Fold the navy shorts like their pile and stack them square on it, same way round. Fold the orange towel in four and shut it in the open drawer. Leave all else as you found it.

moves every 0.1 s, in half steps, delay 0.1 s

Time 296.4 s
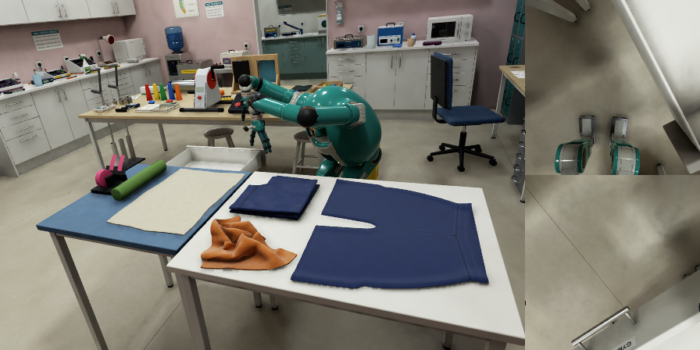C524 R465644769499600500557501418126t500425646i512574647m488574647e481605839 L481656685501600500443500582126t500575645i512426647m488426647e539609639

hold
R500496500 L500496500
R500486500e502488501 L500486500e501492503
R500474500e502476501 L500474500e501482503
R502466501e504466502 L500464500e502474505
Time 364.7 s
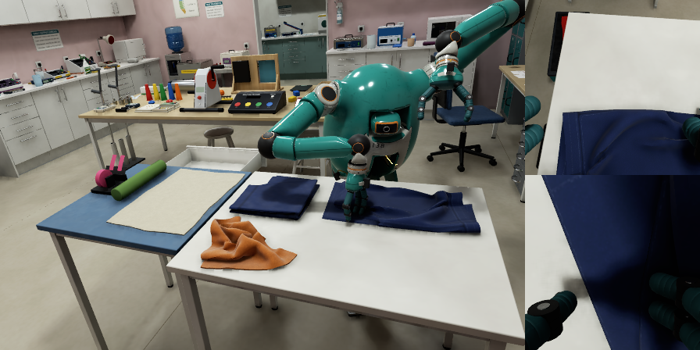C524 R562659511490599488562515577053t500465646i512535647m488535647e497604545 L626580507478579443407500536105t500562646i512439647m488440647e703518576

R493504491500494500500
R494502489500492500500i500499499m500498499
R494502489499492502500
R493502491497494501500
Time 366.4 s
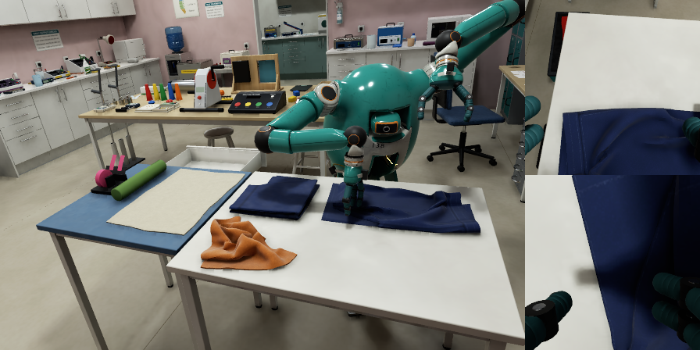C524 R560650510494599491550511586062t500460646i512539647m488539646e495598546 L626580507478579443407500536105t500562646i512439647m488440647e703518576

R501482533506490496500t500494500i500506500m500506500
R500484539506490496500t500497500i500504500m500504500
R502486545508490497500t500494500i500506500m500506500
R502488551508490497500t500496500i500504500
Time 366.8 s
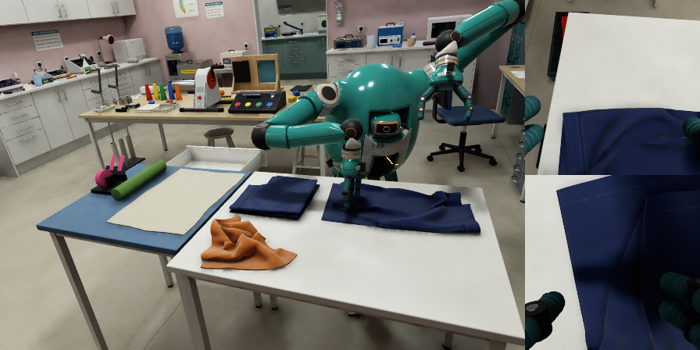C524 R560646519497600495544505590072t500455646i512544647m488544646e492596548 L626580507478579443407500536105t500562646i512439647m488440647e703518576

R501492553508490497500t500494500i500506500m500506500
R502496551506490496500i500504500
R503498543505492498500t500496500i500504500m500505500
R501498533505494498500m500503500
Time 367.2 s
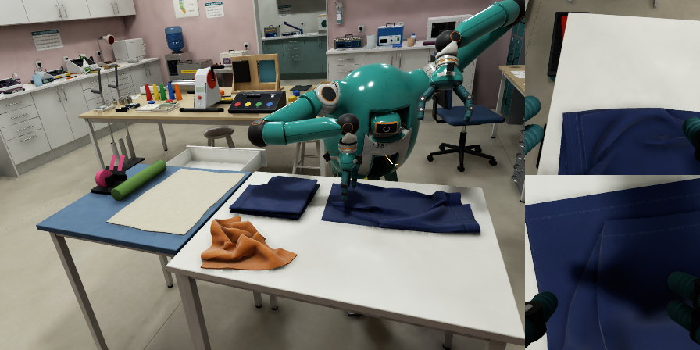C524 R561645530499600500537501593083t500449646i512550647m488550646e489594551 L626580507478579443407500536105t500562646i512439647m488440647e703518576

R501500518
Rt500499500
hold
R500500500
hold
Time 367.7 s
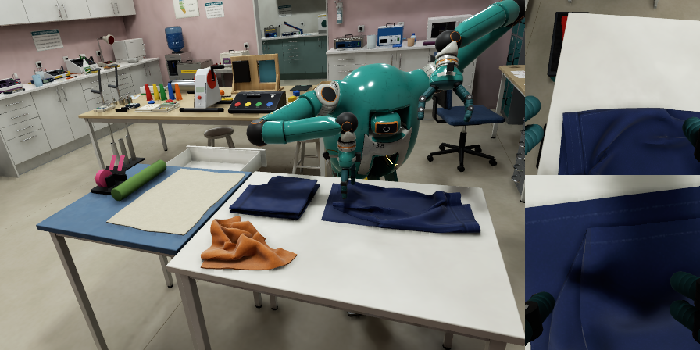C524 R561645532500600501536499593086t500448646i512551647m488551646e489594552 L626580507478579443407500536105t500562646i512439647m488440647e703518576

R506504496500502500500
R515508491500504500500t500501500m500499500
R523514486500508500500i500500499
R527518483500510500500i500501500
R525522482500510500500t500505500i500497500m500496500
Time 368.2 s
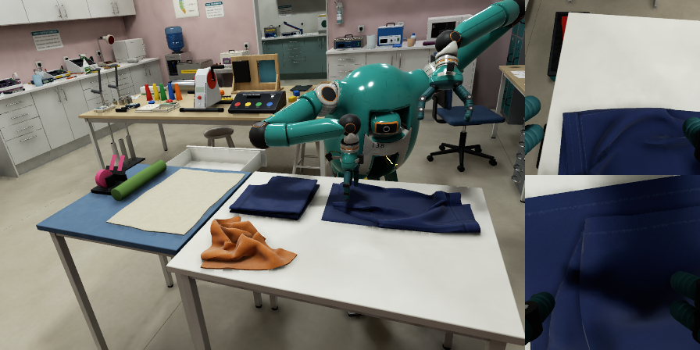C524 R565648530500600501540499592085t500448646i512551647m488551646e493598548 L626580507478579443407500536105t500562646i512439647m488440647e703518576

R522526484500510500500t500502500i500498500m500498500
R517530490500510500500t500506500i500494500m500495500
R511530494500510500500t500499500i500499500m500500501
R506530496500508500500t500505500i500496500m500495500
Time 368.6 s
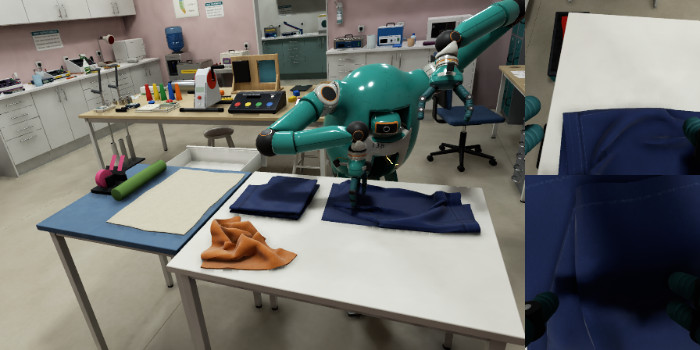C524 R569653527500600501547499588078t500452646i512547647m488547646e497604545 L626580507478579443407500536105t500562646i512439647m488440647e703518576

R501528498t500498500i500501500m500501500
R500524500
R500520500i500502500
hold
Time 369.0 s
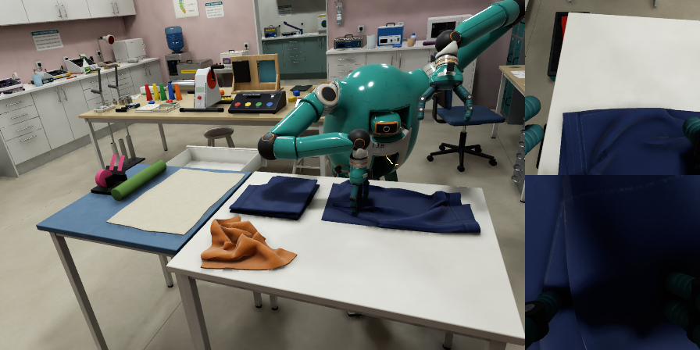C524 R570659527500600502549499587079t500451646i512547647m488547647e497607546 L626580507478579443407500536105t500562646i512439647m488440647e703518576

R500504500m500501500
R500500500
hold
Ri500501500
hold
R500502500
R500504500
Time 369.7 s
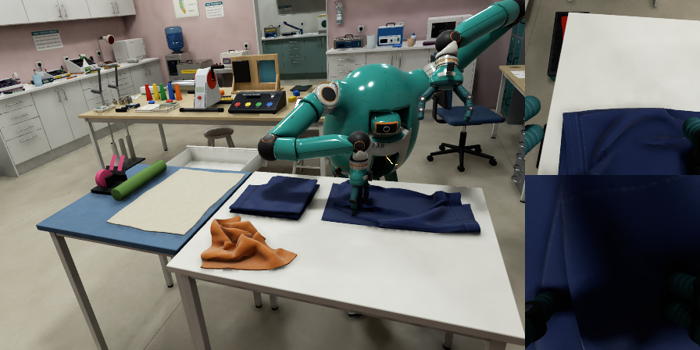C524 R570660527500600501549499587080t500451646i512548647m488548647e497607546 L626580507478579443407500536105t500562646i512439647m488440647e703518576

R500506500
Ri500501500
R500504500
hold
hold
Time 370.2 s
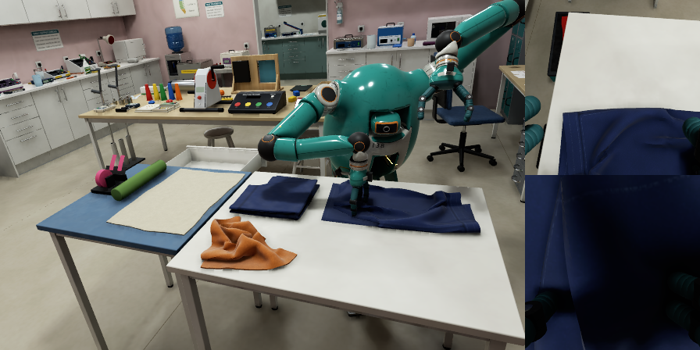C524 R570661527500600501549499587080t500451646i512549647m488548647e497607547 L626580507478579443407500536105t500562646i512439647m488440647e703518576

R500504500t500497500i500503500m500503500
R498504499
R497504497t500494500i500505500m500506500
R497504497t500494500i500505500m500506500
R497504497t500493500i500505500m500506500
R495506496t500492499i500506500m500506500
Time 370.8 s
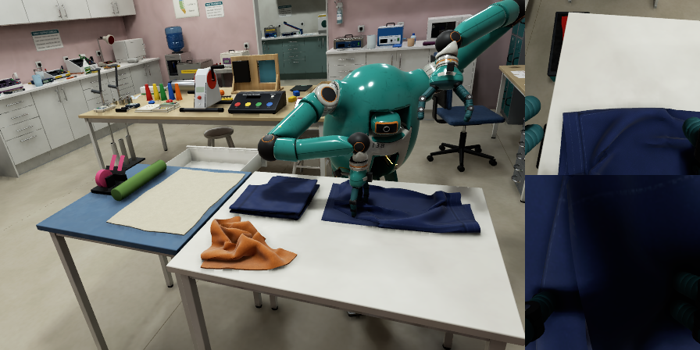C524 R569661526500600501549499587088t500447646i512553647m488553647e497607547 L626580507478579443407500536105t500562646i512439647m488440647e703518576

R495504496t500492499i500506500m500506500
R497504497t500491498i500506499m500507499
R497504497t500492499i500506499m500507499
R497504497t500494499i500506499m500506499
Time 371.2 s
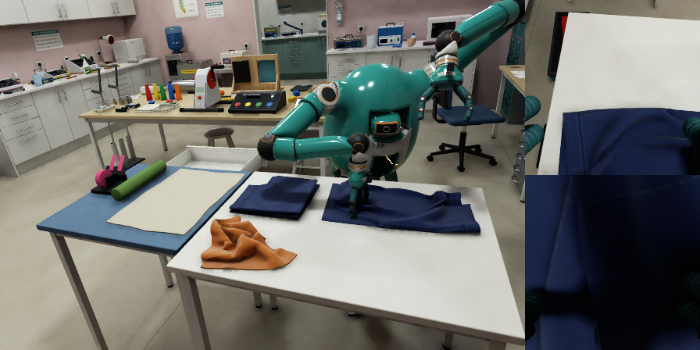C524 R569661525500600501549499587102t500439645i512559646m488558647e497607547 L626580507478579443407500536105t500562646i512439647m488440647e703518576

R497504497t500495499i500506499m500506499
R499504497t500496500i500505500m500506500
R497504497t500495500i500506500m500506500
R497504497t500496500m500505500
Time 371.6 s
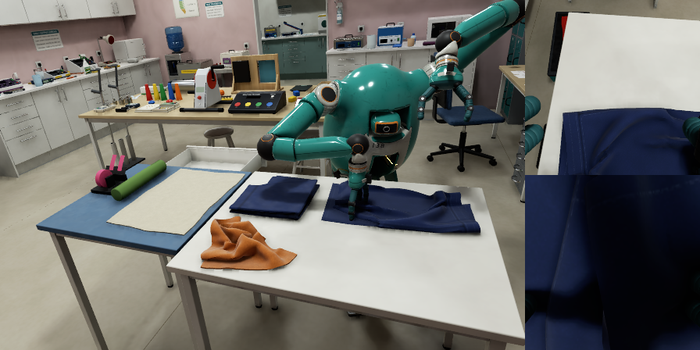C524 R568662524500600502549499587114t500433644i512565646m488565646e497607547 L626580507478579443407500536105t500562646i512439647m488440647e703518576

R497504497t500495500i500505500m500505500
R497504497i500503500
R497504497t500495500i500504500m500505500
R498506495t500496500i500502500m500503500
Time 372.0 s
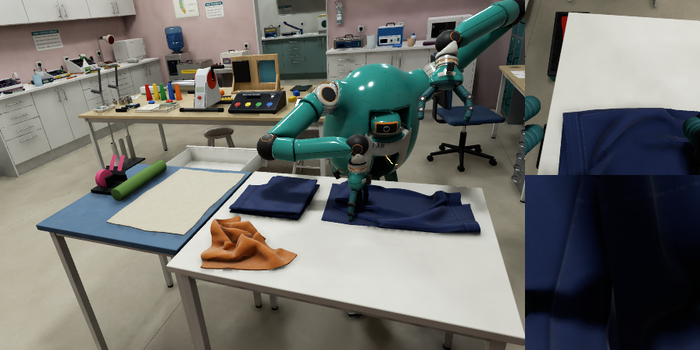C524 R568662524500600501549499587121t500431645i512570646m488570646e497606547 L626580507478579443407500536105t500562646i512439647m488440647e703518576

R496506494t500495499i500503500m500504499
R495504496t500496500m500502500
R495504496t500495499i500504500m500504499
R496506494t500496500m500503500
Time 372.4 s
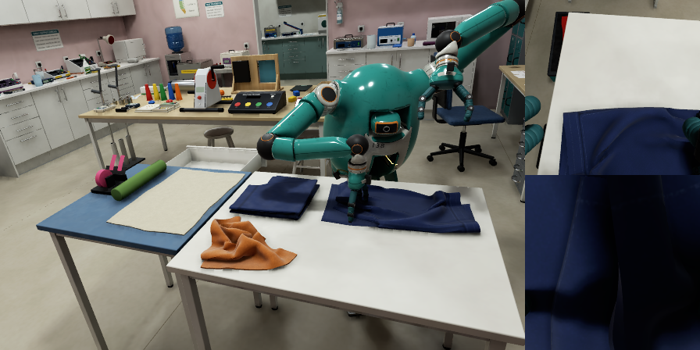C524 R567661523500600501549499587126t500430646i512572646m488573646e496606547 L626580507478579443407500536105t500562646i512439647m488440647e703518576

R496506494t500495499i500504500m500504500
R496504494t500496500
Rt500497500
Rt500498500m500499500
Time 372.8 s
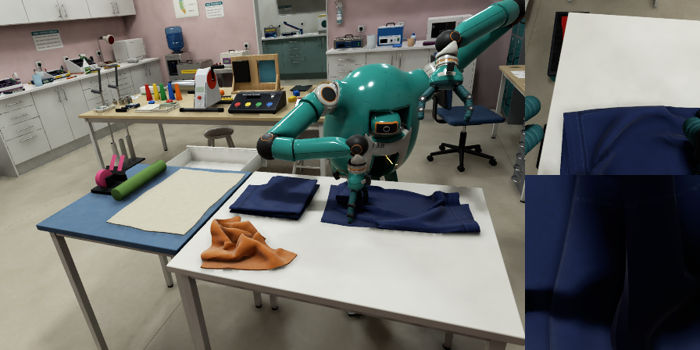C524 R567661522500600501549499587126t500428646i512577646m488578646e496606547 L626580507478579443407500536105t500562646i512439647m488440647e703518576

R496506498t500499500i500499501m500498501
Rm500498501
Rm500498501
Rt500498499i500498500m500497501
Ri500498500m500497501
R500498500500500500500t500497499i500498500m500497501
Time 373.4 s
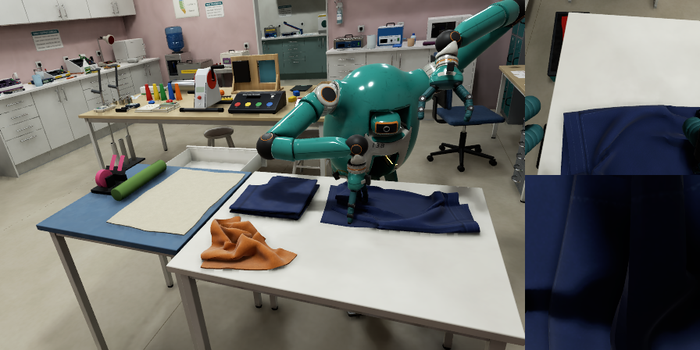C524 R567661522500600501549499587126t500427646i512575646m488576646e496606547 L626580507478579443407500536105t500562646i512439647m488440647e703518576

R498488499m500497501
R497476497503500499500t500500501i500498500
R498458499502498501500t500505502i500496501m500496501
R499444502503496503500t500511503i500492502m500492502
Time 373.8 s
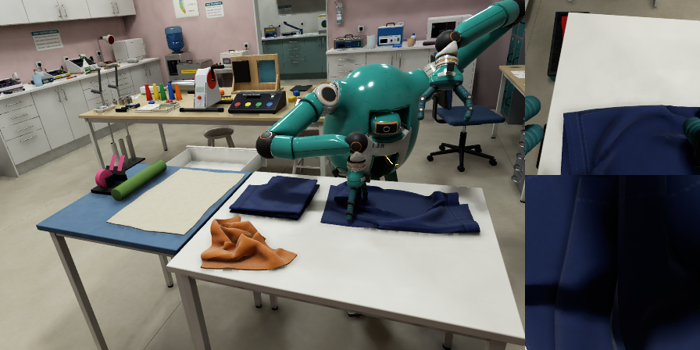C524 R566656521500600501548499588126t500426647i512572647m488573647e496603546 L626580507478579443407500536105t500562646i512439647m488440647e703518576

R498438504505492504500t500502499i500497500m500498499
R493438506506486507500t500503501i500496501m500497501e505454483
R490438509505484509500t500514503i500488503m500489503e501434483
R486438513505486509500t500501498i500498499m500498499e498434490
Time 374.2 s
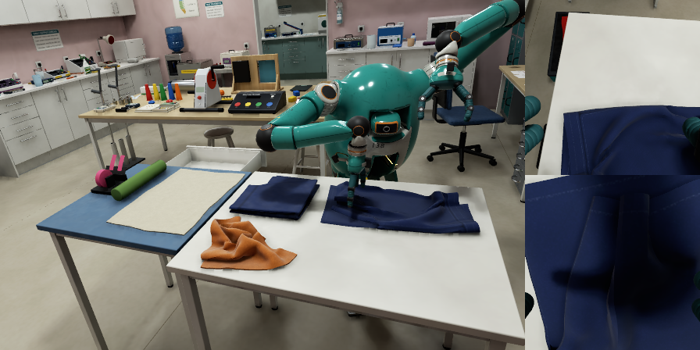C524 R565642523495600504540499592115t500434648i512566648m488567649e497593543 L626580507478579443407500536105t500562646i512439647m488440647e703518576

R480440515505486509500t500500497m500500498e494436498
R477440518505486509500t500498496i500500497m500500497e492438503
R473446523505486509500t500500498i500499498m500500498e489440510
R470448524505486509500t500503499i500494499m500494499e487448514
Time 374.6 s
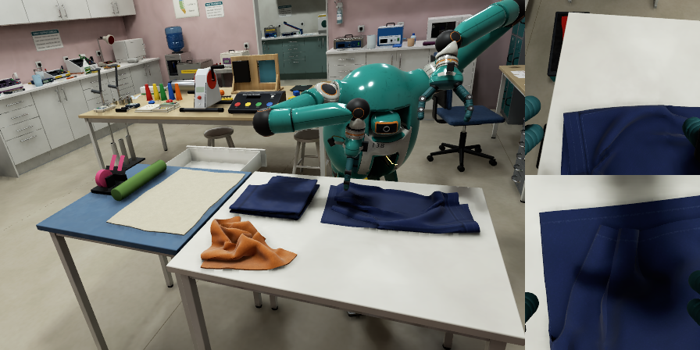C524 R559629527487599506530498595109t500437646i512562647m488563647e495579543 L626580507478579443407500536105t500562646i512439647m488440647e703518576

R470452524506488507500t500504500e486460518
R470460524506488507500t500504500i500495500m500495500e488466519
R474468519504490506500t500503500i500495500m500495500e488470519
R480480515503494503500t500502500m500495500e491480516
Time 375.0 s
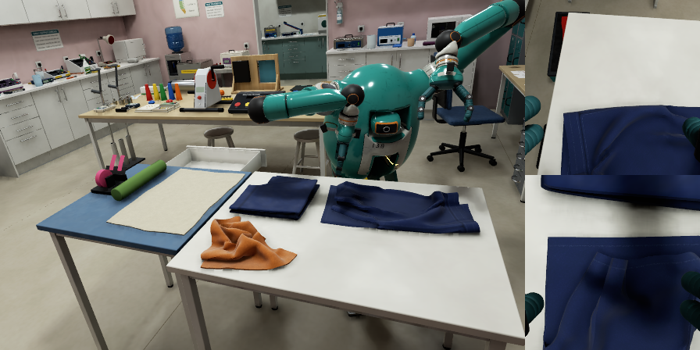C524 R553620532482598508522496598100t500441645i512557646m488558646e492571548 L626580507478579443407500536105t500562646i512439647m488440647e703518576

R490490509501496503500t500502500
R497496503t500503500
Rt500504501i500496501m500496501
Rt500510501i500491501m500492501
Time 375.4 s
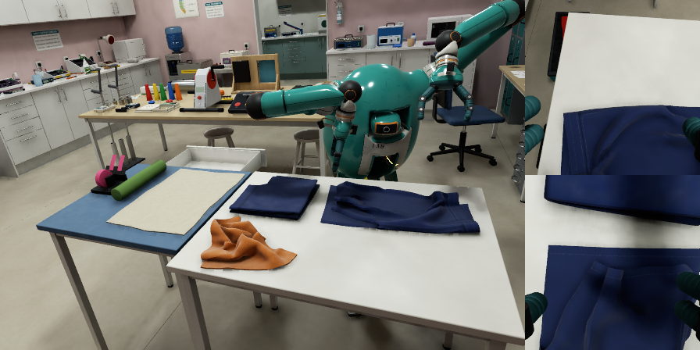C524 R551618533481598508520496598093t500443646i512554646m488554646e491569549 L626580507478579443407500536105t500562646i512439647m488440647e703518576

R500502500t500501500i500500501m500501500
Ri500503500m500503500
hold
R502502501
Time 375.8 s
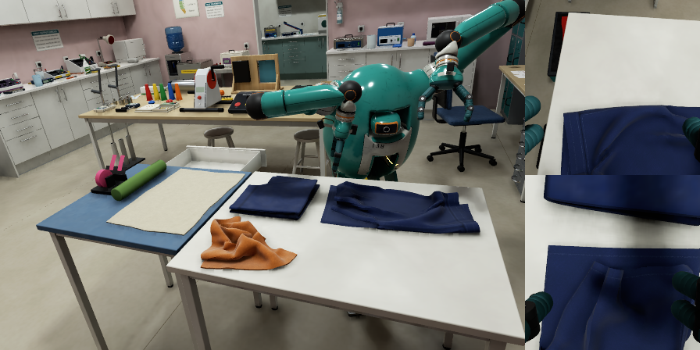C524 R551618533481598508520496598091t500445646i512553647m488554647e491569549 L626580507478579443407500536105t500562646i512439647m488440647e703518576

hold
hold
hold
R499502493500504500500t500504500i500499500m500499500
R499504487498508499500t500510500i500495500m500495500
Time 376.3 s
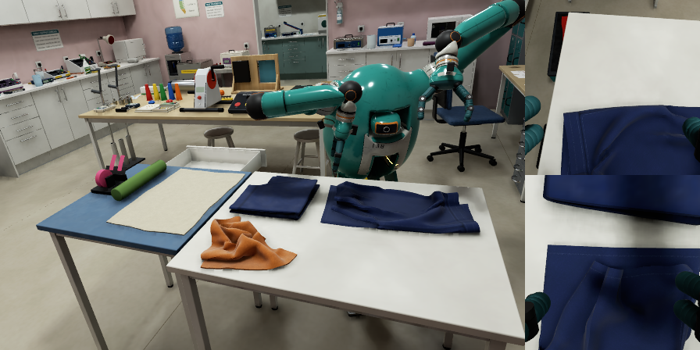C524 R552618533481598508521496598092t500445646i512554647m488554647e491570549 L626580507478579443407500536105t500562646i512439647m488440647e703518576

R500510480497512497500t500504500i500496500m500496500
R500514476495516496500t500503500i500496500m500496500
R500518474493518497500i500496500m500496500
R502522475491520496500i500496500m500496500
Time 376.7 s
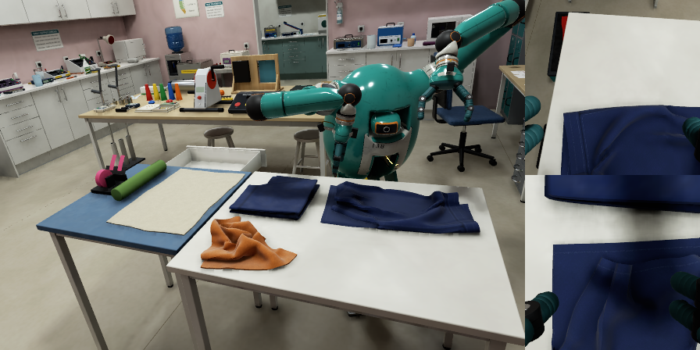C524 R552621528484598507530498595082t500451646i512550647m488550647e491571549 L626580507478579443407500536105t500562646i512439647m488440647e703518576

R503526477493520495500t500501500i500496500m500496500
R502530479493520495500t500506500i500496500m500496500
R502532481493518497500t500508500i500496500m500496500
R503534484493518497500i500492500m500492500
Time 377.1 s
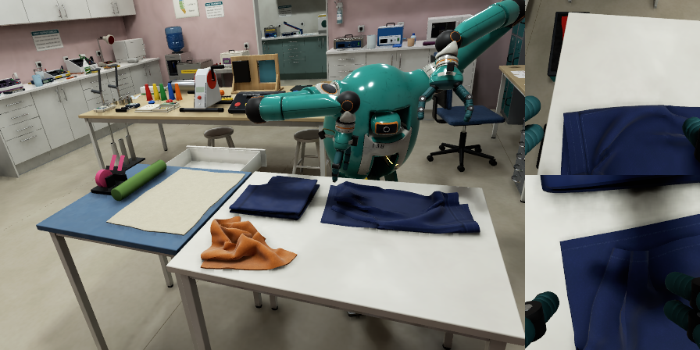C524 R552627523488599504544502590075t500454646i512546647m488546647e490574549 L626580507478579443407500536105t500562646i512439647m488440647e703518576

R504538486493520495500t500508500i500495500m500495500
R503540488493520495500t500504500i500492500m500492500
R504542491493518495500t500504500i500495500m500495500
R505544493493518495500t500505500i500492500m500495500
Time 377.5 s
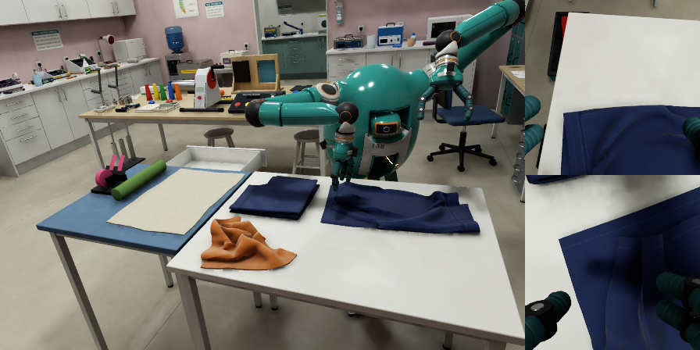C524 R553636520491600501557504582060t500461646i512538647m488538647e489577550 L626580507478579443407500536105t500562646i512439647m488440647e703518576

R505544493491520496500t500505500i500495500m500495500
R504544495491520496500t500508500i500495500m500495500
R503548497495516496500t500505500i500494500m500495500
R504552500497510497500t500505500m500494500
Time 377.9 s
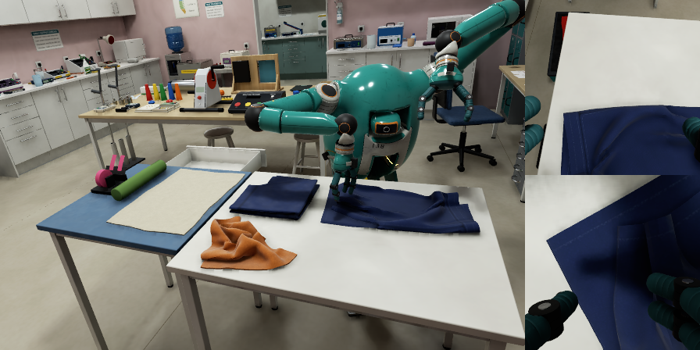C524 R554646519494600496569507572048t500468646i512532647m488533647e489582550 L626580507478579443407500536105t500562646i512439647m488440647e703518576

R506554502t500505500i500494500m500494500
R505552504t500505500i500494500m500494500
R505542504t500504499i500497499m500497499
R503530503t500513496i500490497m500490497
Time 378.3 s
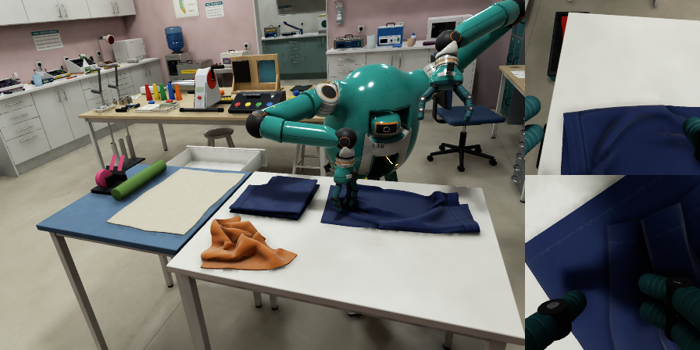C524 R555657520495600496571506570035t500473646i512525647m488526647e489588550 L626580507478579443407500536105t500562646i512439647m488440647e703518576

R501516503t500504499i500496499m500496499
R499506502t500509498i500493499m500492499e503496499
Rt500494502i500504501m500503501
hold
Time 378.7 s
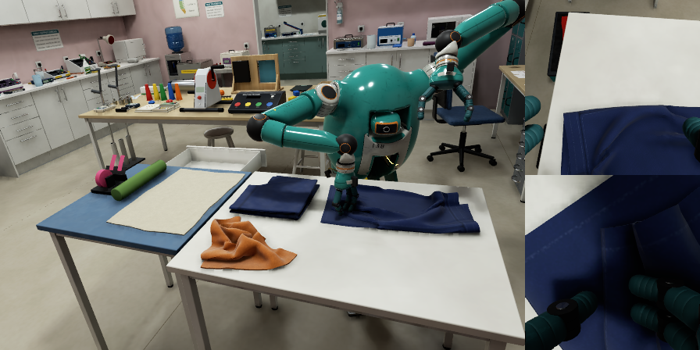C524 R556660520495600495571507570021t500482644i512519645m488520645e490588550 L626580507478579443407500536105t500562646i512439647m488440647e703518576

Ri500505501m500505501
Rm500503501
Ri500503501
Rm500502501
R500504500
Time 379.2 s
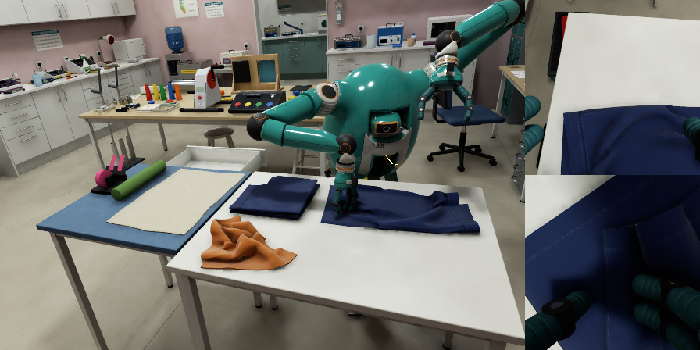C524 R556660520495600495571507570031t500475645i512523646m488524646e490588550 L626580507478579443407500536105t500562646i512439647m488440647e703518576

R500506500i500502501
R502506501500502500500
R502506501
R500506500i500503501
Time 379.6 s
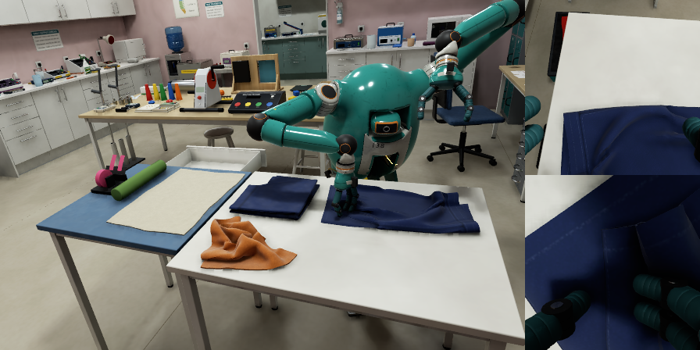C524 R556661520496600495571506570031t500475645i512523646m488523646e490588550 L626580507478579443407500536105t500562646i512439647m488440647e703518576

hold
Rm500502501
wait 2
R502506501t500505500i500497501m500496500
R504506502i500496500
R503506503i500496500m500496500
R503506503t500505500i500496500m500496500
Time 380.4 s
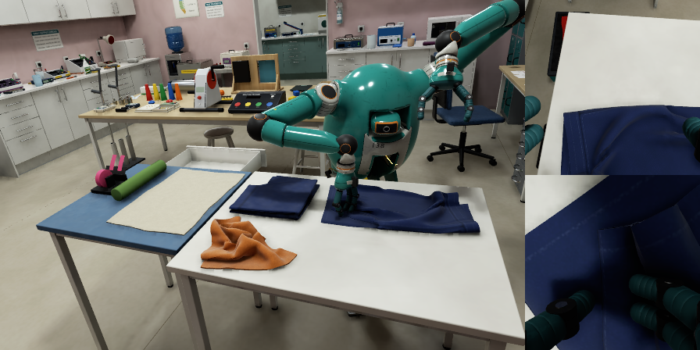C524 R556661520496600496571506570023t500479645i512519646m488520646e490588549 L626580507478579443407500536105t500562646i512439647m488440647e703518576

Rt500505500i500496500m500496500
R501506503i500497501
R503504503499500502500t500505500i500497501m500497501
R503504503t500505500i500497501m500497501
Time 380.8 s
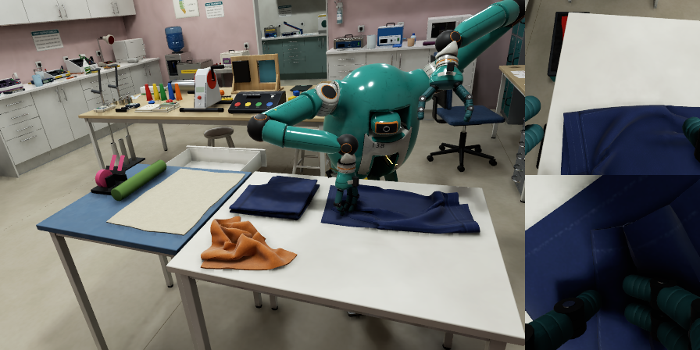C524 R557661521495600495571507570013t500484645i512515646m488515646e490589549 L626580507478579443407500536105t500562646i512439647m488440647e703518576

R503506503i500496501m500497501
Rt500505500i500496500m500496500
R501506503t500505500i500496500m500496500
R501506503t500505500i500496500m500496500
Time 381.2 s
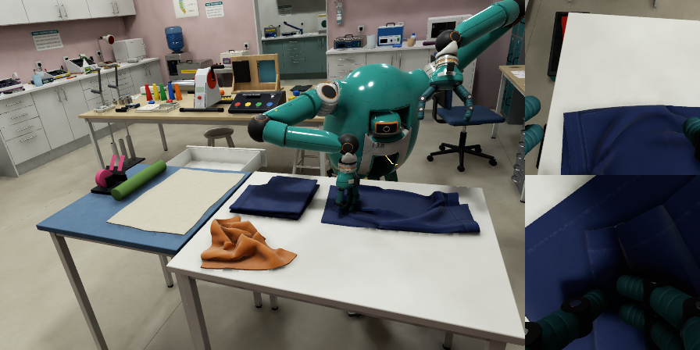C524 R558661522495600495571507570006t500489646i512511646m488512646e490589549 L626580507478579443407500536105t500562646i512439647m488440647e703518576

Rt500505500m500496501
Rt500505500i500496501m500496501
Rt500506500m500496501
R498506499t500506499i500496500m500495500
